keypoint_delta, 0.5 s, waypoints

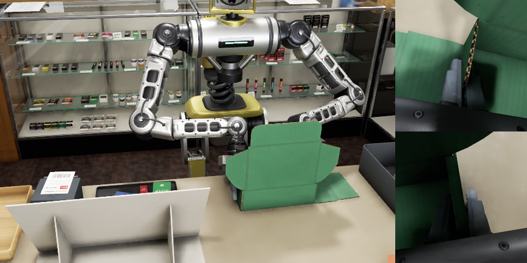R 125 791 1072, 1 83 -56, -97 -12 -19, 16. L 347 795 1111, 11 79 -61, -98 0 -19, 2. Base. Camera 818, 0 47 88, 100 0 0

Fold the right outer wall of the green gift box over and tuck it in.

R499519498492501501501501503 L501506501506498498497498497 B500500500
